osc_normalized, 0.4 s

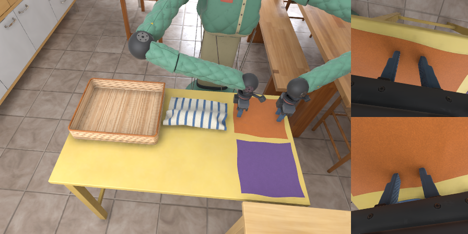R 627 74 13, 0 3 -100, 100 -4 0, 37. L 634 277 13, 0 -3 -100, 100 -4 0, 36. Base. Camera 1398 -185 943, -60 -6 -80, -11 99 1

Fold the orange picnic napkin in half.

[-0.017, -0.001, 0.001, 0.007, 0.004, 0.002, 0.57, -0.014, -0.001, -0.001, 0.001, 0.005, 0.000, 0.52, 0.000, 0.000, 0.000]
